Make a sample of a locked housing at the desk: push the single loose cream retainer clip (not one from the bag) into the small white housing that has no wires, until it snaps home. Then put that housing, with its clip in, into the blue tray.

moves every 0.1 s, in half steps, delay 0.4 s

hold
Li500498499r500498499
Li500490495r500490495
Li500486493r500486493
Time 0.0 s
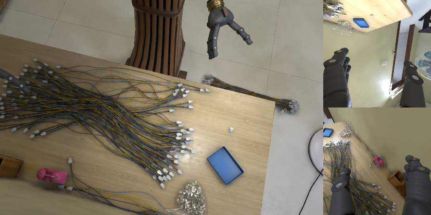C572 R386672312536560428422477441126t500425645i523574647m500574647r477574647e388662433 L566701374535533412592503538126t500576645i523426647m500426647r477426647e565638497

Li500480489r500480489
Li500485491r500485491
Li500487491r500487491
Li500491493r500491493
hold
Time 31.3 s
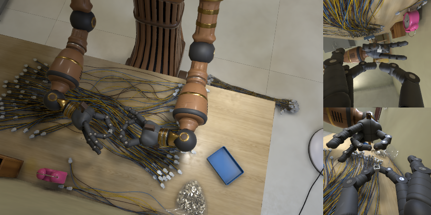C572 R455729302586517452461462416004t500487645i523578645m500509646r477578645e425714413 L465721303405521522473470409004t500513629i523419644m500492631r477422645e541709374

hold
hold
R499498502
L502498501500500500500
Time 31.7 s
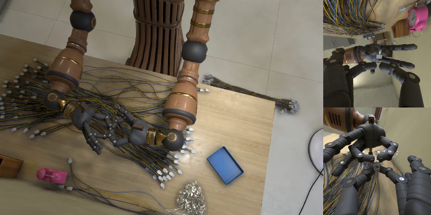C572 R455729302586517452461462416004t500487645i523578645m500509646r477578645e425714413 L456723304405519523472471408004t500513629i523419644m500492631r477422645e534708374

hold
L501500498498500499500t500491494i500499499m500514490
Rt500507498 L502500501497500497500t500490494m500515490
Rm500488494 L501500502495498495500t500489494i500500499m500516489
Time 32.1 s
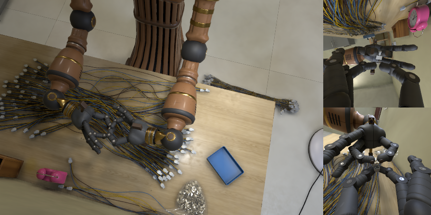C572 R454729302586517452461462416004t500487645i523578645m500509646r477578645e425714413 L456723304405519523472471408004t500513629i523419644m500492631r477422645e533708374

L499502502493498494500i500502501
Rt500507497 L498502501495500495500i500503501
Rm500489495
hold
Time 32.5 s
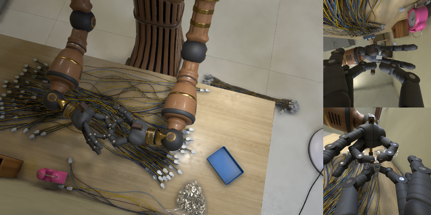C572 R455729302586517452461462416005t500487645i523578645m500509646r477578645e425714413 L456723304405521522472470409004t500513629i523419644m500492631r477422645e533708374

hold
hold
hold
R499498502 L499498502
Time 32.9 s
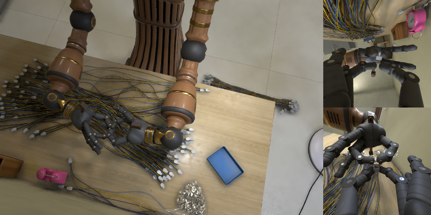C572 R454729302586517452461462416005t500487645i523578645m500509646r477578645e425714413 L456723304405525521471469409004t500513630i523422645m500492631r477422645e533709375

hold
hold
hold
L500500500499496502500
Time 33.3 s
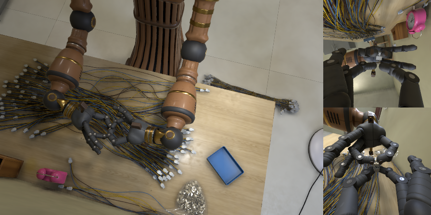C572 R455729302586517452461462416005t500487645i523578645m500509646r477578645e425714413 L456723304405524521471469409004t500513630i523422645m500492631r477422645e533709375

L500502500499492502500
hold
L500502500
L501502498501502498500
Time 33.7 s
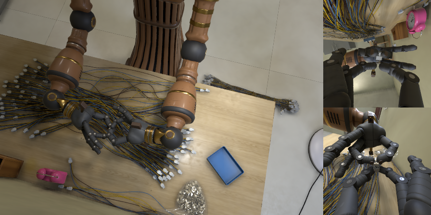C572 R454729302586517452461462416005t500487645i523578645m500509646r477578645e425714413 L456723304405524521472468409004t500513630i523422645m500492631r477422645e533709375

L501500498505506497500
L501500498510510495500
L499500496513512491500t500489492m500515491
L499500498513514491500
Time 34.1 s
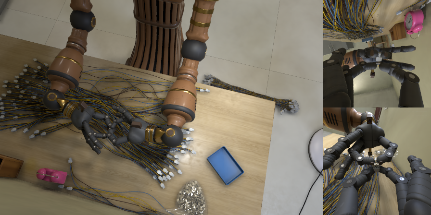C572 R454729302586517452461462416005t500487645i523578645m500509646r477578645e425714413 L456724304405524518475468409004t500513630i523422645m500492631r477422645e534710377

L501500498513514491500
L501500498510508495500
Rm500489495
hold
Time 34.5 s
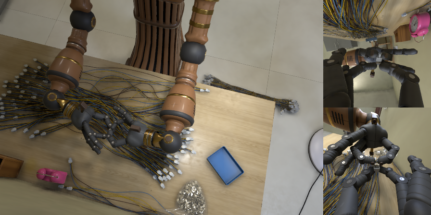C572 R454729302586517452461462416005t500487645i523578645m500509646r477578645e425714413 L456724304408527527466477409004t500513630i523422645m500492631r477422645e532706371

hold
L499498502t500492494m500512493
Lt500497498m500504498
Lt500501500m500499500
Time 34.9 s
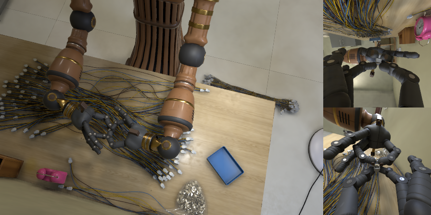C572 R455729302586517452461462416004t500487645i523578645m500509646r477578645e425714413 L456724303410527534461483409004t500513630i523422645m500492631r477422645e530702367

L502498501502500499500t500502500m500498500
L507496498512496495500t500504500m500496500
L514496496525492493500t500505500m500495500
L511500497529490492500t500511500i500488494m500488500r500488494
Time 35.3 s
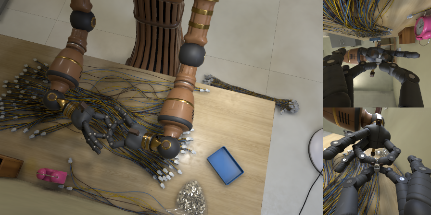C572 R454729302586517452461462416004t500487645i523578645m500509646r477578645e425714413 L456724304410528534461483410004t500513630i523422645m500492632r477422645e530702367

L505500497530490490500t500509499i500483491m500489499r500484491
L500500500532492490500t500506499i500484490r500481488
L500500500531492492500i500489492
L501502498529490492500r500490492
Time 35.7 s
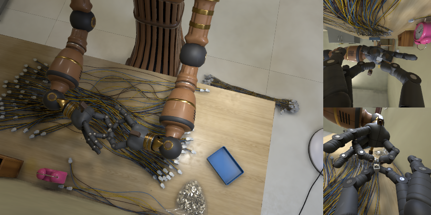C572 R454729302586517452461462416004t500487645i523578645m500509646r477578645e425714413 L458724303410527533464496407012t500517630i523422645m500487631r477422645e531702366

L501502498530490490500
L500502500532492490500
L500500500532492490500
L500502500530490490500r500499499
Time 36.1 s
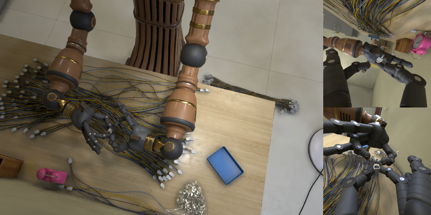C572 R454729302586517452461462416004t500487645i523578645m500509646r477578645e425714413 L458724303409525533471521406029t500524629i523406636m500478631r477403634e532702366

L502502501530490490500
L501500502529492492500
R501498502 L500500500529492492500
R498500499 L498502499532490490500
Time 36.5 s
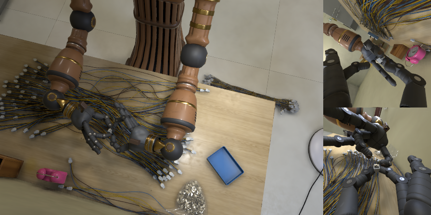C572 R454729302586517452461462416004t500487645i523578645m500509646r477578645e425714413 L458724302409524533480545413029t500524629i523405636m500477631r477398630e532701366

L499502498532490490500
L501500498530492490500
L500500500530492490500
L502500501529490492500
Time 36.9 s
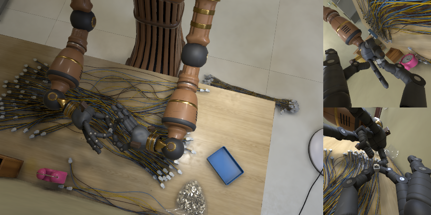C572 R455729302586517452461462416004t500487645i523578645m500509646r477578645e425714413 L459725302408523532490565425029t500525629i523405636m500477631r477398629e532702366

L502502501529490492500
Rm500490496 L502502499530490490500
L500502500529492492500
L493502502518494495500
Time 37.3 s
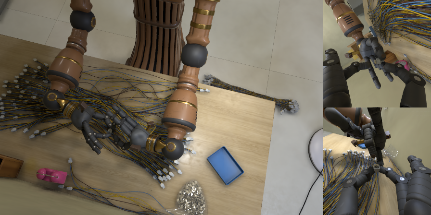C572 R454729302586517452461462416004t500487645i523578645m500509646r477578645e425714413 L458725302408522531500582442029t500525629i523405636m500477631r477398629e532702366

L488502505
L488502505
L491502504
L495502503
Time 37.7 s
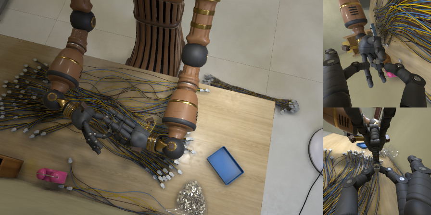C572 R455729302586517452461462416005t500487645i523578645m500509646r477578645e425714413 L458726302407522530509592461029t500525629i523405636m500477631r477398629e533703367

hold
hold
L500498500t500499500
hold
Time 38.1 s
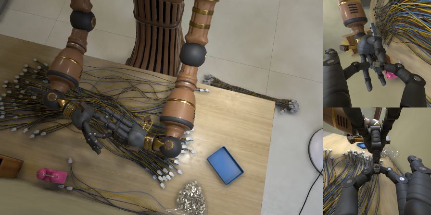C572 R455729302586517452461462416005t500487645i523578645m500509646r477578645e425714413 L456726302407522529510592462029t500525629i523405636m500477631r477398629e532703368

hold
Rt500509496m500486494 Li500493494m500505500
Rt500510496 L502500501
Rm500485493 Lm500505500
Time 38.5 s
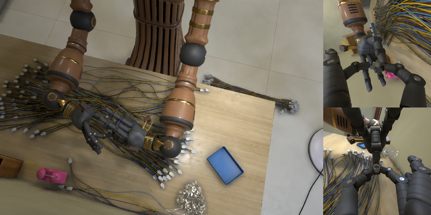C572 R455729302586517452461462416005t500487645i523578645m500509646r477578645e425714413 L456727302407522529510592462029t500524629i523405636m500477631r477398629e531703368

Lm500505500
Lm500505500
Li500497497m500505500
Lt500498499m500502499
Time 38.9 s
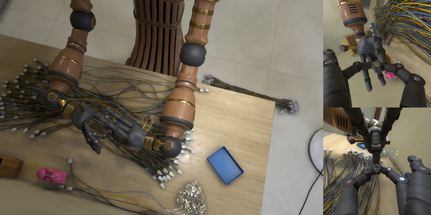C572 R455729302586517452461462416004t500487645i523578645m500509646r477578645e425714413 L456727302407522529510592462025t500524629i523401633m500481631r477398629e531703368

Lt500494497i500499499m500508495r500503503
Lt500489495i500502502m500515490r500506505
Lt500486493i500505504m500520486r500506505
R500498500 L500500500i500506505m500519488r500506505
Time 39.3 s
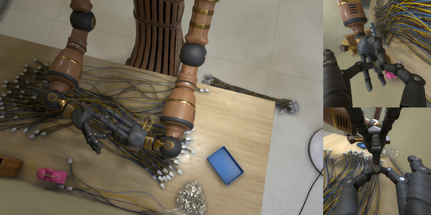C572 R455729302586517452461462416004t500487645i523578645m500509646r477578645e425714413 L456727302407522529510592462021t500524629i523400632m500485631r477398629e532703368

R501500498 L502500499t500486493i500506505m500521488r500506505
Lt500485493i500506504r500507505
Lt500485492r500507505
L499500502
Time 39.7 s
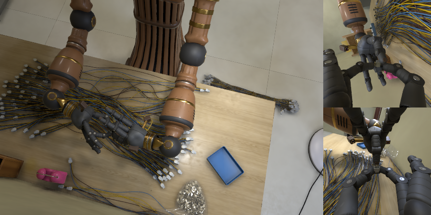C572 R454729302586517452461462416004t500487645i523578645m500509646r477578645e425714413 L456726303407522529510592462018t500522629i523404635m500486629r477403634e531703368

R500498500 Lr500505503
R500498500 L498500501i500497498m500521486r500503502
R500498500 Lr500503501
Lr500502501
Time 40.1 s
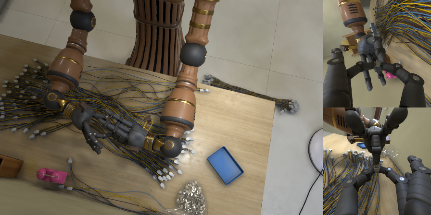C572 R455729302586517452461462416004t500487645i523578645m500509646r477578645e425714413 L456726302407522529510592462017t500521630i523414642m500487630r477410639e532703368

Lr500502501
Lr500504502
hold
hold
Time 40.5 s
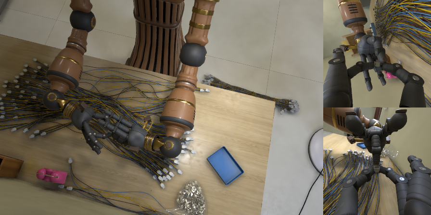C572 R454729302586517452461462416004t500487645i523578645m500509646r477578645e425714413 L456727302407522529510592462017t500521629i523415643m500486631r477415642e532703368

Lr500503501
hold
Lr500503501
hold
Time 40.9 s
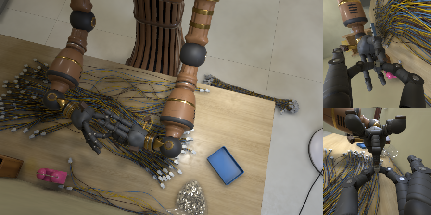C572 R454729302586517452461462416004t500487645i523578645m500509646r477578645e425714413 L456727302407522529510592462017t500521629i523415642m500486631r477418644e532703368

hold
hold
hold
hold
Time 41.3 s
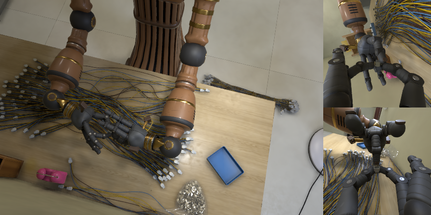C572 R454729302586517452461462416004t500487645i523578645m500509646r477578645e425714413 L456727302407522529510592462017t500521629i523415642m500486631r477421645e532703368

hold
hold
hold
hold
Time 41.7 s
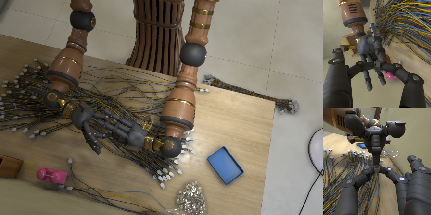C572 R454729302586517452461462416004t500487645i523578645m500509646r477578645e425714413 L456727302407522529510592462017t500521629i523415642m500486631r477422645e532703368

hold
hold
hold
hold
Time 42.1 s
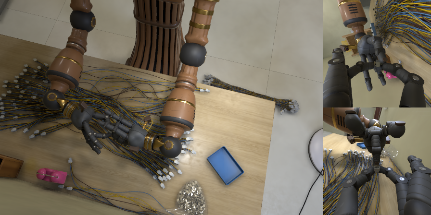C572 R454729302586517452461462416004t500487645i523578645m500509646r477578645e425714413 L456727302407522529510592462017t500521629i523414642m500486631r477422645e532703368

Lt500486491m500521487
Rt500513494m500482491
R500498500t500511496m500485494 L499500502
R498500499 L498500501
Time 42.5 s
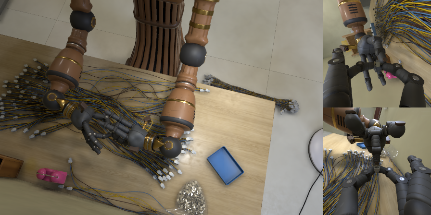C572 R454729302586517452461462416004t500487645i523578645m500509646r477578645e425714413 L456727302407522529510592462017t500521629i523414642m500486631r477422645e532703368

Rt500512495m500484493 Lm500521486
Rt500514493m500481490 L498500501
Rt500517492m500478488
Rt500518491m500475486
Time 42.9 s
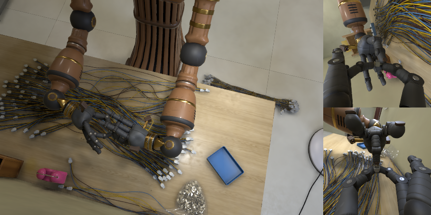C572 R455729302586517452461462416004t500487645i523578645m500509646r477578645e425714413 L456727302407522529510592462017t500521629i523414642m500486631r477422645e532703368

Rt500517492i500499500m500476487r500499500
Rt500511495m500485493 L502500501
Rt500510496m500486494
hold
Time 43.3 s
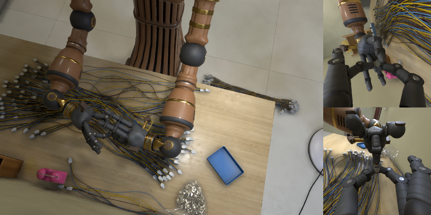C572 R454729302586517452461462416004t500488645i523578645m500509646r477578645e425714413 L456727302407522529510592462017t500521629i523414642m500486631r477422645e531703368

hold
Ri500501500m500485493r500501500
hold
hold
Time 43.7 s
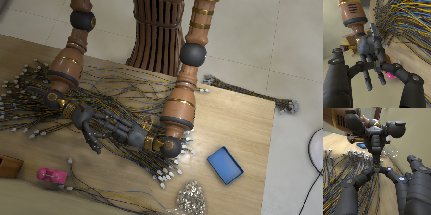C572 R454729302586517452461462416004t500487645i523577645m500509646r477577645e425714413 L456727302407522529510592462017t500521629i523414642m500486631r477422645e532703368

hold
hold
hold
hold
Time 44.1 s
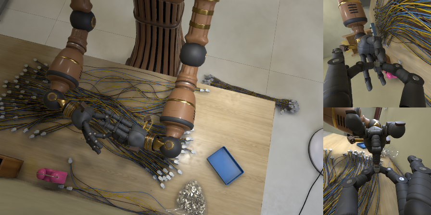C572 R454729302586517452461462416004t500487645i523578645m500509646r477578645e425714413 L456727302407522529510592462017t500521629i523414642m500486631r477422645e532703368

hold
hold
R502496501
L499498502
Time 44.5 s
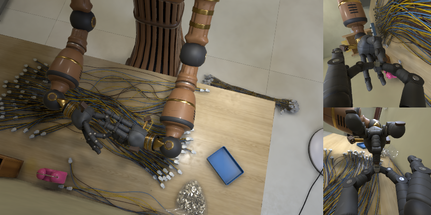C572 R455729302586517452461462416004t500487645i523578645m500509646r477578645e425714413 L456727302407522529510592462017t500521629i523414642m500486631r477422645e532703368

L500500500
R501500498t500512495m500484492
Rt500514494m500480490
Rt500516492m500477488
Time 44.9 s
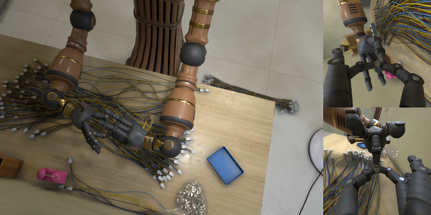C572 R454729302586517452461462416004t500487645i523578645m500509646r477578645e425714413 L456726303407522529510592462017t500521629i523414642m500486631r477422645e532703368

Rt500518491m500474486
Rt500520489m500472483
Rt500522489m500469481
hold
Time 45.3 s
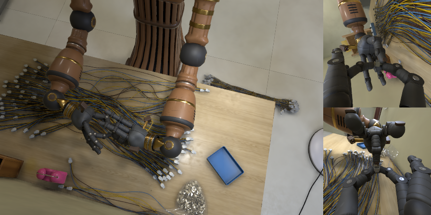C572 R455729302586517452461462416004t500487645i523578645m500509646r477578645e425714413 L456727302407522529510592462017t500521629i523414642m500486631r477422645e532703368

hold
hold
L499500502
hold
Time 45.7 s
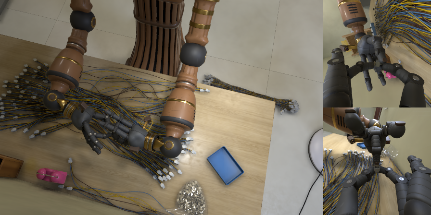C572 R455729302586517452461462416003t500488644i523578645m500509646r477578645e425714413 L456727302407522529510592462017t500521629i523414642m500486631r477422645e532703368

Rt500518492i500499500m500474486r500499500
Rt500512495i500498501m500483492r500498501
Rt500510496i500499500m500486494r500499500
hold
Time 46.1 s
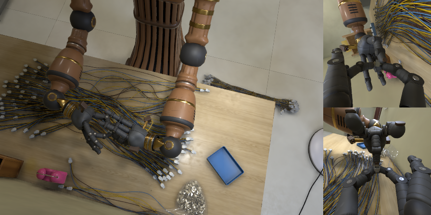C572 R455729302586517452461462416003t500488644i523578645m500509646r477578645e425714413 L456727302407522529510592462017t500521629i523414642m500486631r477422645e532703368

Ri500501500r500501500
hold
hold
hold
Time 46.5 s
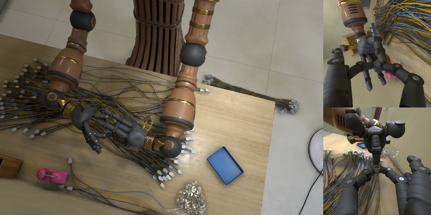C572 R454729302586517452461462416004t500487645i523576646m500509646r477576646e425714413 L456727302407522529510592462017t500521629i523414642m500486631r477422645e532703368

hold
hold
L499500502
hold
